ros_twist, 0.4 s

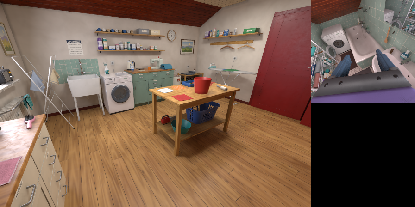R 534 -102 598, 88 19 -44, 21 -98 0, 76. Base. Camera -1162 -836 553, -93 2 -38, 2 100 -1

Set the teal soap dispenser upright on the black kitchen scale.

twist: {linear: {x: 0.001, y: -0.001, z: -0.001}, angular: {x: 0.00, y: 0.00, z: 0.00}}
gripper: {position: 0.076}
cmd_vel: {linear: {x: 0.296, y: 0.017}, angular: {z: 0.176}}
